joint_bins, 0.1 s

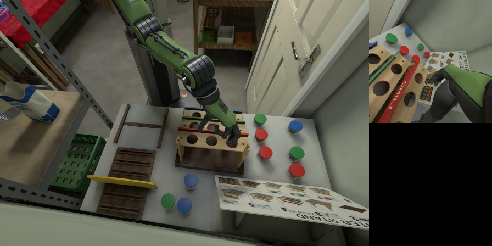R joints 44 -6 59 -69 -45, 702 -105 216, 13 -34 -93, 76 63 -13, 91, tips 15 -7 124, 24 97 125, 6 101 125, -10 40 66. Torso joints 861. Base. Camera 901 -305 741, -47 22 -85, 51 86 -6

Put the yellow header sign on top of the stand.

128 134 132 122 136 182 128 131 128 128 124 128 128 124 128 128 128 128 128 128 128 128
